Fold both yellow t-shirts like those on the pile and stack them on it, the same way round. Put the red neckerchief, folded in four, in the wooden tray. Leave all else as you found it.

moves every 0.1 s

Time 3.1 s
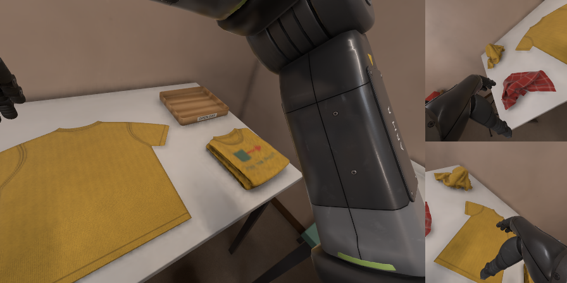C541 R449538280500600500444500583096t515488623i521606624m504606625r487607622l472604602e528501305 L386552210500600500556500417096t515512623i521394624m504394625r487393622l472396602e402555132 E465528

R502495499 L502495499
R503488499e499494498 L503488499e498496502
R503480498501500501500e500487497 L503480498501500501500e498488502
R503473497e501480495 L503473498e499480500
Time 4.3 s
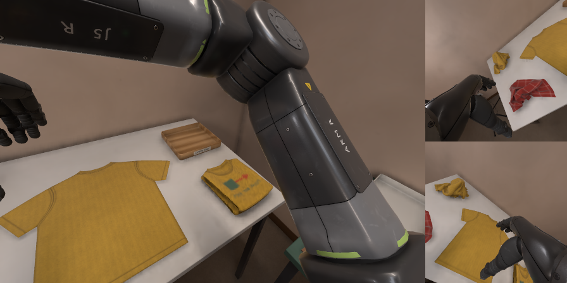C535 R440543292500600501443499582096t515488623i521606624m504606625r487607622l472604602e520510314 L377557222500600501557501418096t515512623i521394624m504394625r487393622l472396602e393561144 E465528

R500479502e502480495 L501479501e502477497
R501480502e501481495 L501480501e502478497
R501481501e501482496 L501480501500500500500e502478497
R500483501e500483496 L501482501e502479498
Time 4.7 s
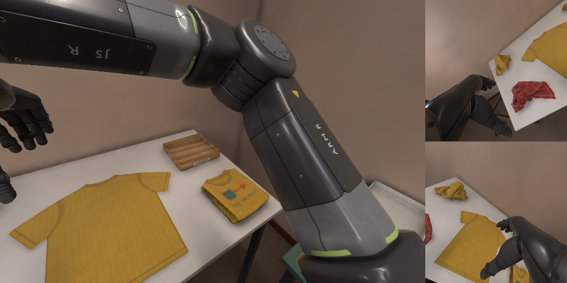C533 R436545297500600501443499582096t515488623i521606624m504606625r487607622l472604602e518512317 L374559227500600500557501418096t515512623i521394624m504394625r487393622l472396602e391561147 E465528

R500487502499500500500e500485498 L500486501e502483498
Re499491499 L500492502500500500500e501491499
R501498502 Le500499501
L501500501
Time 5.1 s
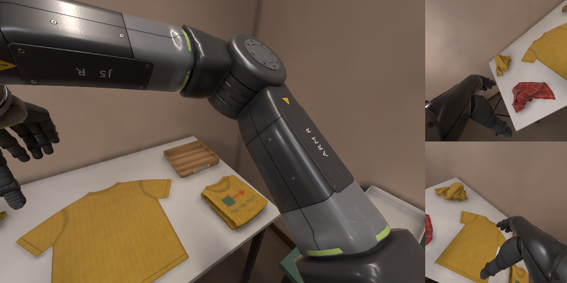C532 R434549300500600500443500582096t515488623i521606624m504606625r487607622l472604602e516515320 L372563230500600500557500418096t515512623i521394624m504394625r487393622l472396602e390563150 E465528

R501498501500500500500
hold
hold
E504501
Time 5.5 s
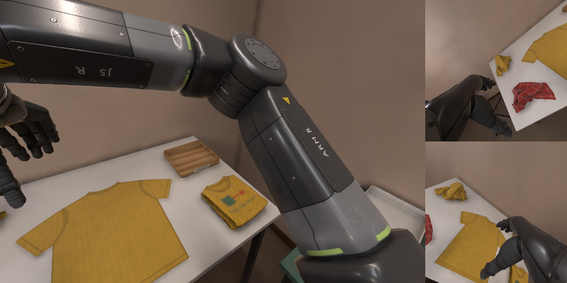C532 R434548300500600500443500582096t515488623i521606624m504606625r487607622l472604602e517515320 L372562230500600500557500418096t515512623i521394624m504394625r487393622l472396602e390564150 E465528

E524509
R501499500 E555522
E588535
E609544
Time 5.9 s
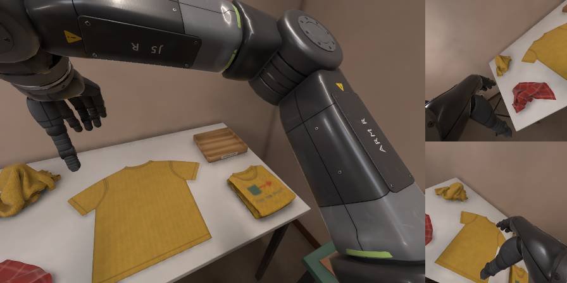C537 R452546314500600500462500593096t515488623i521606624m504606625r487607622l472604602e537513315 L376560260500600500537500407096t515512623i521394624m504394625r487393622l472396602e376561178 E478533

E611544
E592537
E558523
hold
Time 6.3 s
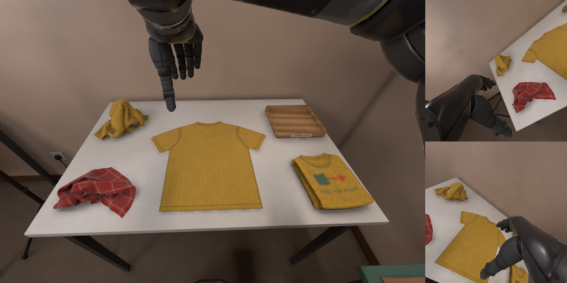C546 R487543328500600500498500600096t515488623i521606624m504606625r487607622l472604602e567509299 L396557304500600500502500400096t515512623i521394624m504394625r487393622l472396602e367558228 E499541

hold
hold
hold
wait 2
B502500500
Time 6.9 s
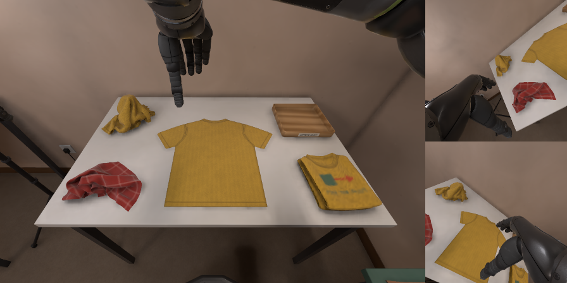C546 R489543329500600500500500600096t515488623i521606624m504606625r487607622l472604602e568509298 L398557307500600500500500400096t515512623i521394624m504394625r487393622l472396602e367558231 E500542

B510500500
B525500500
B539500501
B544500501
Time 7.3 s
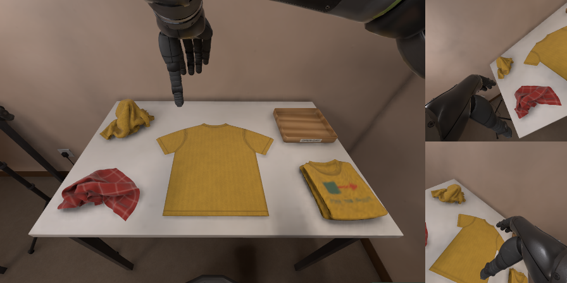C546 R489542330500600500500500600096t515488623i521606624m504606625r487607622l472604602e568509297 L398557308500600501500501400096t515512623i521394624m504394625r487393622l472396602e367558230 E500542

B540500500
B527500500
hold
hold
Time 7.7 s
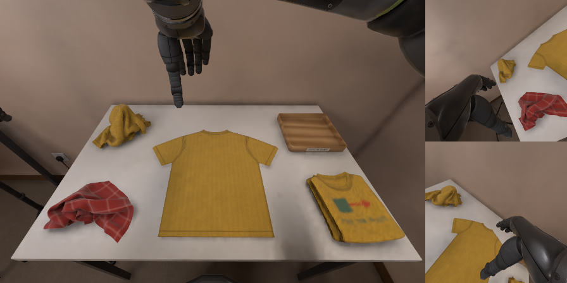C547 R489543327500600499500501600096t515488623i521606624m504606625r487607622l472604602e568509295 L398557305500600500500500400096t515512623i521394624m504394625r487393622l472396602e367558228 E500542

hold
hold
hold
hold
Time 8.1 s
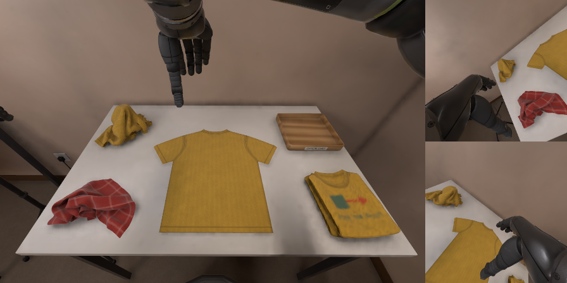C546 R489543329500600500500500600096t515488623i521606624m504606625r487607622l472604602e568509298 L398557307500600500500500400096t515512623i521394624m504394625r487393622l472396602e367558231 E500542

hold
hold
hold
hold
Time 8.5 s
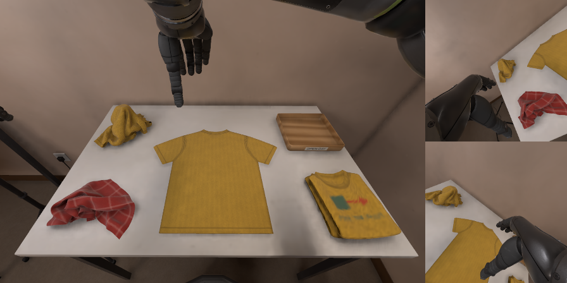C546 R489543329500600500500500600096t515488623i521606624m504606625r487607622l472604602e568509298 L398557307500600500500500400096t515512623i521394624m504394625r487393622l472396602e367558231 E500542

L501500500
L500502502500501499500
L500504503499501498500
L499505504499502497500
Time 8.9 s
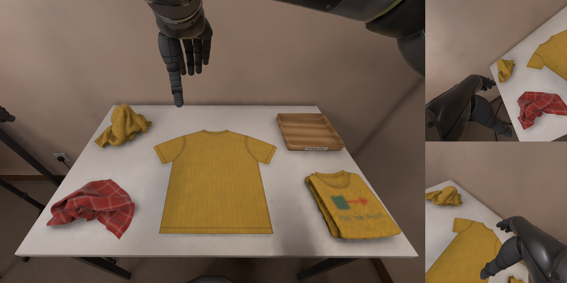C546 R489543329500600500500500600096t515488623i521606624m504606625r487607622l472604602e568509298 L397558307502600500499500400096t515512623i521394624m504394625r487393622l472396602e367558231 E500542

L499508505499503496500e501509502
L499510507499504495500e501514503
L500512509499504495500e502513506
L501514512499505494500e502514505
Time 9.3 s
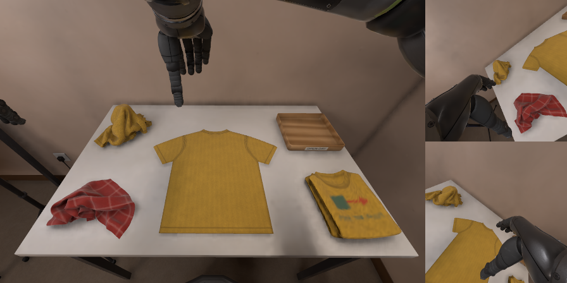C546 R489543329500600500500500600096t515488623i521606624m504606625r487607622l472604602e568509298 L397563311509600498493498400096t515512623i521394624m504394625r487393622l472396602e367562232 E500542

L502517513499506493500e503516507
L503519515500506493500e503517507
L505521517500507492500e504519510
L508522520500508492500e505520513
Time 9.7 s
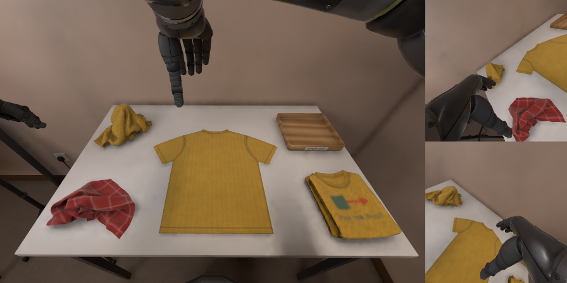C547 R489543329500600500500500600096t515488623i521606624m504606625r487607622l472604602e568509298 L398571317519598495484498401096t515512623i521394624m504394625r487393622l472396602e368568235 E500542

L512523522500509492500e506520516
L515524524501510492500e507519518
L518525525501511492500e508518520
L522525527502511493500e509516522
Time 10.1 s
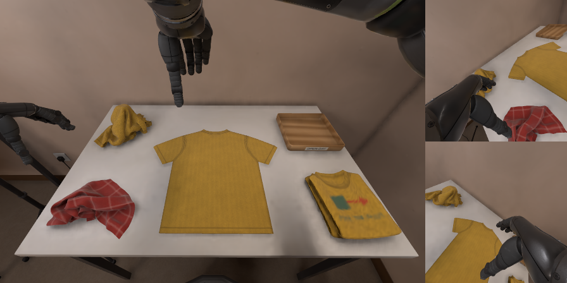C547 R489543329500600500500500600096t515488623i521606624m504606625r487607622l472604602e568509297 L404580325528596492471501404096t515512623i521394624m504394625r487393622l472396602e371575242 E500542

L526525528502512494500e510514525
L530524529502512495500e511512527
L533523529502512496500e511508528
L535522529503513497500e512505528
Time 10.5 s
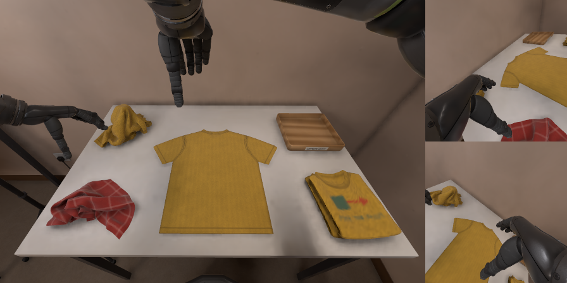C547 R489543329500600500500500600096t515488623i521606624m504606625r487607622l472604602e568509297 L417591339534593488453506412096t515512623i521394624m504394625r487393622l472396602e375580253 E500542

L536520527504513498500e512502528
R501499499 L537518526504512500500e513499529
L536517525504511502500e513496529
L535515524505512503500e513493529
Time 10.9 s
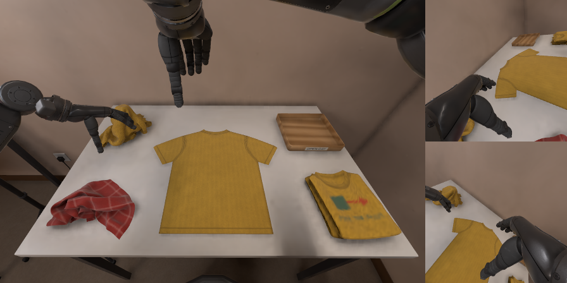C547 R489543329500600500500500600096t515488623i521606624m504606625r487607622l472604602e568509297 L429599348532594487440509420096t515512623i521394624m504394625r487393622l472396602e381580266 E500542

L533514522505511504500e513491528
L530512521505510505500e513489526
L527509519505510506500e514486525
L524508518505509507500e514485524
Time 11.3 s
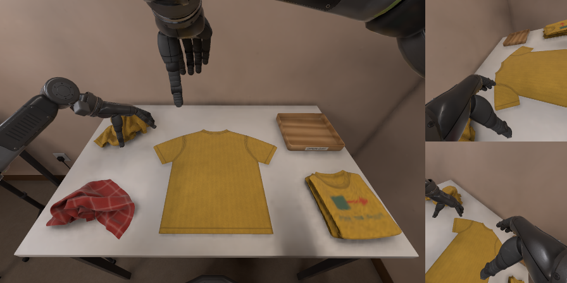C547 R489543329500600500500500600096t515488623i521606624m504606625r487607622l472604602e568509297 L442605358522597489426509433096t515512623i521394624m504394625r487393622l472396602e386575277 E500542

L520507517505508507500e512485520
L516506516506507507500e511485518
L512504514506507507500e510485515
L510502512505506508500e510485514
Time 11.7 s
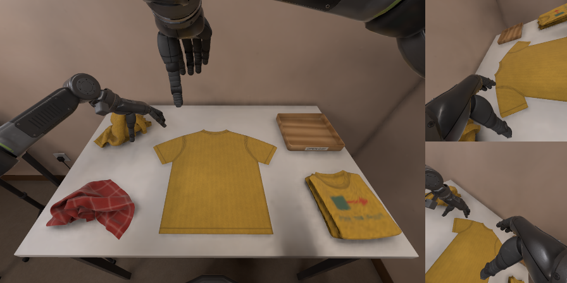C547 R489543329500600500500500600096t515488623i521606624m504606625r487607622l472604602e568509297 L448608365511599494419506441096t515512623i521394624m504394625r487393622l472396602e391569285 E500542

L507502510504505507500e509486512
L505500510504504506500e508488510
L503499508504503505500e506489508
L503499506503502505500e505492506
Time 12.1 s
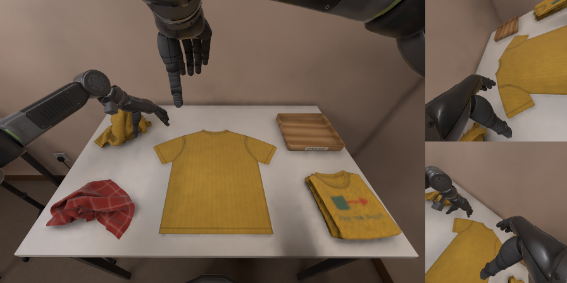C547 R489543329500600500500500600096t515488623i521606624m504606625r487607622l472604602e567509297 L449608369503600498416501446096t515512623i521394624m504394625r487393622l472396602e394564289 E500542

L502499504502502503500e504494504
L501499502501501502500
hold
hold
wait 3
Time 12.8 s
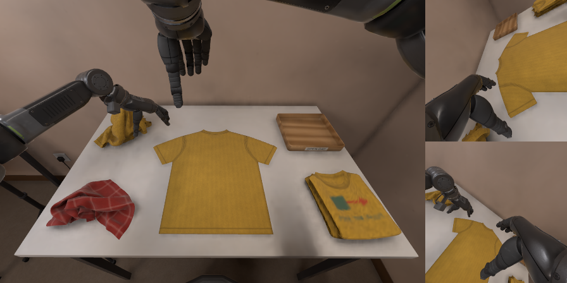C547 R489543329500600500500500600096t515488623i521606624m504606625r487607622l472604602e567509297 L449609371500600500415500447096t515512623i521394624m504394625r487393622l472396602e395562290 E500542

L502497499
L502497498
hold
hold
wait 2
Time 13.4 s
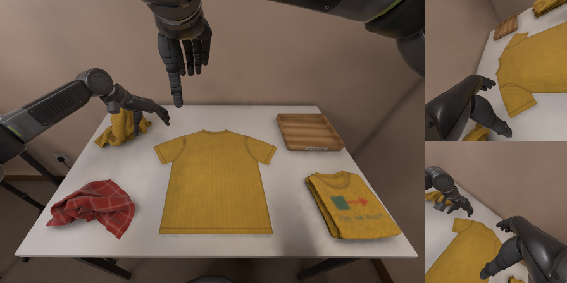C547 R489543329500600500500500600096t515488623i521606624m504606625r487607622l472604602e567509297 L449608370500600500415500447096t515512623i521394624m504394625r487393622l472396602e395562290 E500542

R499501497499500502500
R495505495496500504500
R490509493493501508500e500507504
R485512490489501511500e500507504
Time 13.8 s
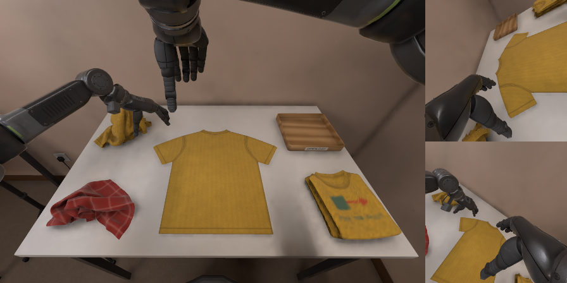C547 R486545327495600495500505600096t515488623i521606624m504606625r487607622l472604602e567510298 L449608370500600500415500447096t515512623i521394624m504394625r487393622l472396602e395562290 E500542

R480515485485502515500e501511506
R476516481481503518500e501514508
R472516477477505521500e501517509
R469513474473508524500e501518509
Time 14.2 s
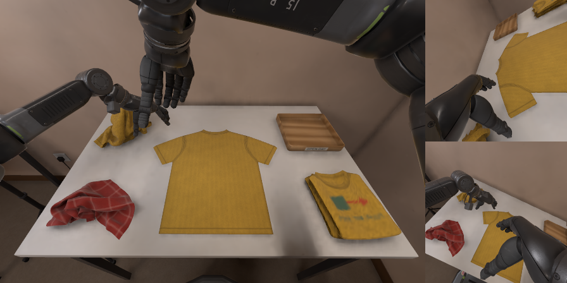C547 R474552318467588467500535594096t515488623i521606624m504606625r487607622l472604602e568515301 L449608370500600500415500447096t515512623i521394624m504394625r487393622l472396602e395562290 E500542

R466509471468511525500e502522510
R464501470462514527500e500525511
R463493472457517527500e502529511
R465486477452520527500e502529510
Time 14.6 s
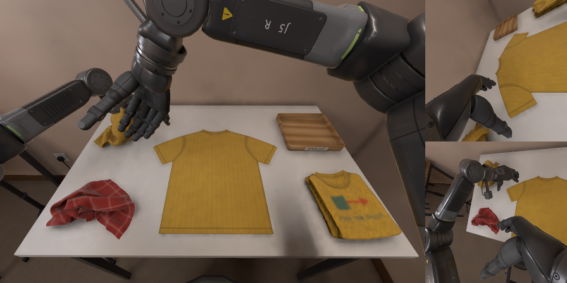C547 R457550306432544441496578563096t515488623i521606624m504606625r487607622l472604602e568525305 L449608370500600500415500447096t515512623i521394624m504394625r487393622l472396602e395562290 E500542

R467478484446522526500e502533510
R471472495441525524500e503535509
R476470509436526522500e502537508
R482472524430527519500e503537506 L501499499
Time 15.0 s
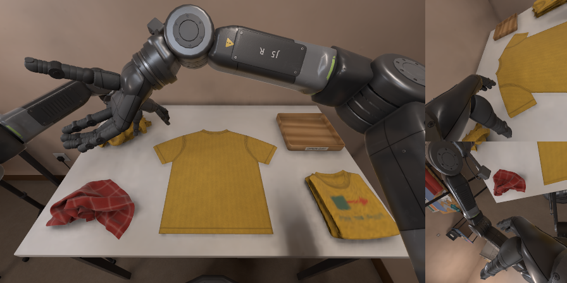C547 R445537306410474464476596489096t515488623i521606624m504606625r487607622l472604602e569537308 L449608370500600500415500447096t515512623i521394624m504394625r487393622l472396602e395562290 E500542

R489477533430525516500e504534504
R495483532434522512500e505525502
R498489523441517508500e504515501
R500496516446514505500e504507500
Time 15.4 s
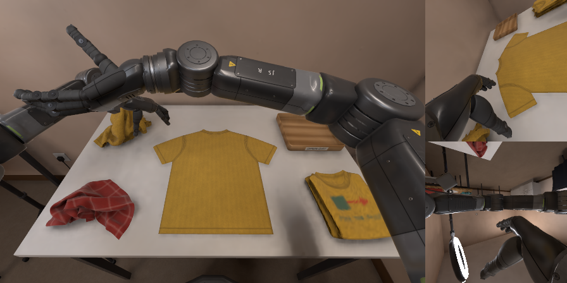C547 R442530320414456526452551429096t515488623i521606624m504606625r487607622l472604602e571547309 L449608370500600500415500447096t515512623i521394624m504394625r487393622l472396602e395562290 E500542

R501505513448513502500e506501499
R503515513450514499500
R505525513450514496500
R507534510451514494500
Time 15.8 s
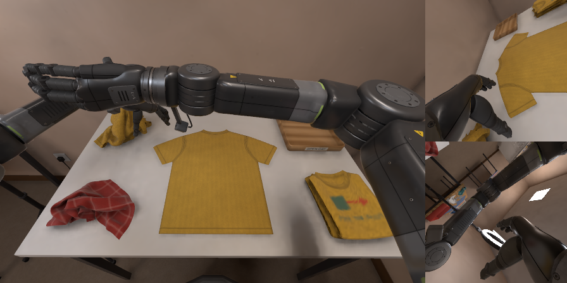C547 R443540328423491563437497422096t515488623i521606624m504606625r487607622l472604602e573547309 L449608370500600500415500447096t515512623i521394624m504394625r487393622l472396602e395562290 E500542

R510542506452515492500e506498499
R512548500454515489500e505499499
R515551494455514487500e505499499
R518553488457514486500e504498499
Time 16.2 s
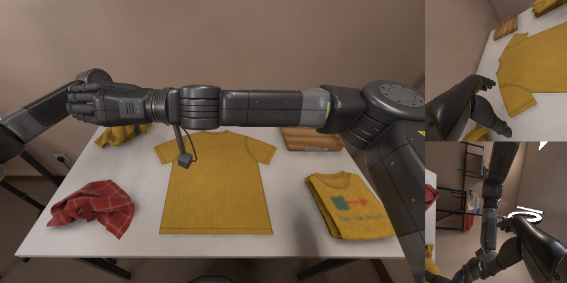C546 R448559329437539567422468446096t515488623i521606624m504606625r487607622l472604602e575547309 L449608370500600500415500447096t515512623i521394624m504394625r487393622l472396602e395562290 E500542

R522553482460514484500e505497499
R524549478464513484500e503496499
R526546474466512483500e503496499
R526541472470511483500e502499500
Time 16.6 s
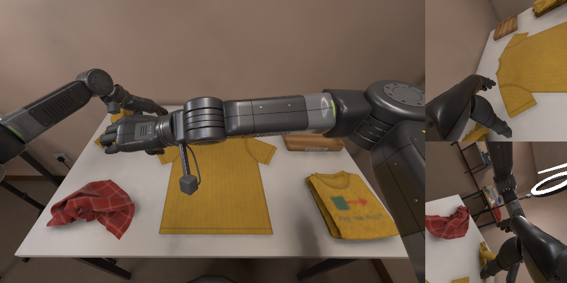C546 R459584318465584541406469484096t515488623i521606624m504606625r487607622l472604602e577547308 L449608370500600500415500447096t515512623i521394624m504394625r487393622l472396602e395562290 E500542

R526535471473510483500e502498500
R526530471476509484500
R524523473480508486500
R523520475483506487500
